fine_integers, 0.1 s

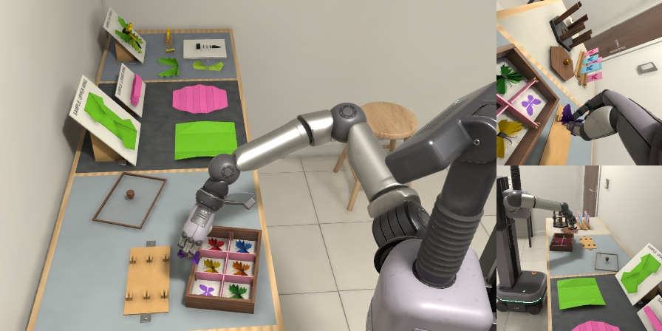R 506 -162 117, 30 0 -95, 15 99 5, 0, tips 12 30 104, 13 49 105, 5 37 61, -8 34 53. Base. Camera 281 586 982, 11 -78 -62, -99 -16 3
50558,-16205,11675,2220,28272,313,13,1245,3004,10432,1331,4862,10506,534,3693,6088,-833,3388,5330,0,0,0

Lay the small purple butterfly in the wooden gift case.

49978,-15850,11725,5014,27625,818,14,1255,3143,10420,1316,4708,10449,517,3684,6089,-835,3389,5408,4,-19,0
